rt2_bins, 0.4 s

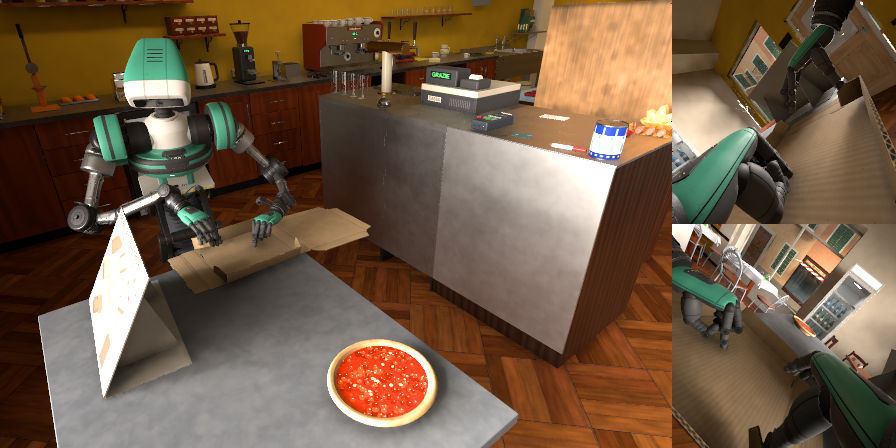R 497 13 836, 32 13 -94, 86 38 34, 96, tips 14 -11 123, 21 102 125, 4 107 125, -13 107 121, -28 104 102. L 519 165 791, 35 -47 -81, -49 64 -59, 0, tips 21 -44 80, 17 -49 125, 6 -44 74, -10 -40 66, -22 -39 59. Base. Camera 1814 -182 1532, -79 41 -46, 47 88 -3

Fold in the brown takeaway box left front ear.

0 129 128 152 128 128 128 0 129 128 128 128 128 128 128 128 128 128 128 128 128 128 128 128 128 128 128 128 128 255 128 128 128 128 128 129 128 128 128 128 128 128 128 128 128 128 128 128
